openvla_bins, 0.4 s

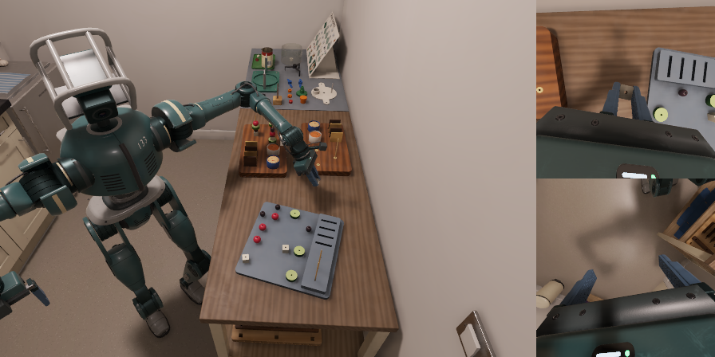R -584 324 779, 0 72 70, 72 -48 50, 110. L 183 8 1284, 46 75 48, -37 65 -66, 21. Base. Camera 1011, 0 -72 -70

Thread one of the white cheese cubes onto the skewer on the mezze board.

128 128 128 128 128 128 255 148 67 166 128 109 110 44 128 128 128
